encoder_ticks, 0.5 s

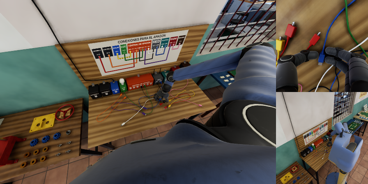R joints 79 66 -122 115 -48 -22 87, 527 -434 2, 6 3 -100, 71 70 6, 18, tips 0 -21 158, 15 19 160, -15 19 160. Torso joints 878. Base. Head -20 54. Camera 123 -34 884, 55 -20 -81, -34 -94 0
2943,2801,665,3354,1497,1798,3035,18,0,-21,158,15,19,160,-15,19,160,878,0,0,2048,1820,2663

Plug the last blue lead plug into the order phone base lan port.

2941,2801,665,3353,1502,1798,3033,7,0,-19,159,15,9,160,-15,14,160,878,0,0,2048,1821,2663
